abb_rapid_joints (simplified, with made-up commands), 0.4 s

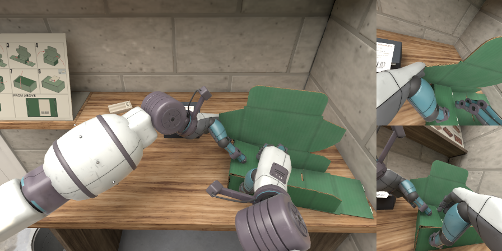R joints 10 29 -18 117 -13 -52 67, 652 -226 896, 52 18 -84, 82 -40 42, 72, tips 22 12 154, 30 101 155, 6 107 154. L joints 43 9 -41 84 40 -57 67, 721 -179 893, -16 -79 -59, -94 -7 35, 47, tips 24 -13 153, 21 -106 155, 9 -54 92. Torso joints 554. Base. Camera 236 -166 1379, 73 20 -65, 25 -97 -1
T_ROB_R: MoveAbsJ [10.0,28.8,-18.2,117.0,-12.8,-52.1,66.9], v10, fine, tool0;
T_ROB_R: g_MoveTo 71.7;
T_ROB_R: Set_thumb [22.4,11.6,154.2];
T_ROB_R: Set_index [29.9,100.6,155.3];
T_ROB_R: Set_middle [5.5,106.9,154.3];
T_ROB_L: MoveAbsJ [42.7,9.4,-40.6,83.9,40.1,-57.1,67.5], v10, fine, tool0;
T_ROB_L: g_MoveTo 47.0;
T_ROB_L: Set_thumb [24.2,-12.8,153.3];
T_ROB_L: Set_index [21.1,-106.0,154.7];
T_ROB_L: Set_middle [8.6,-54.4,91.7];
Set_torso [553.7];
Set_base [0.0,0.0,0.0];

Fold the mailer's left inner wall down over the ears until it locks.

T_ROB_R: MoveAbsJ [13.8,34.5,-21.0,115.9,-0.3,-52.4,62.7], v60, fine, tool0;
T_ROB_R: g_MoveTo 57.1;
T_ROB_R: Set_thumb [21.9,19.1,153.2];
T_ROB_R: Set_index [29.9,97.4,154.9];
T_ROB_R: Set_middle [5.5,100.0,154.2];
T_ROB_L: MoveAbsJ [44.6,9.8,-39.3,78.2,54.5,-57.2,56.9], v60, fine, tool0;
T_ROB_L: g_MoveTo 56.9;
T_ROB_L: Set_thumb [21.1,-4.1,153.3];
T_ROB_L: Set_index [21.1,-111.9,154.6];
T_ROB_L: Set_middle [8.6,-54.4,92.7];
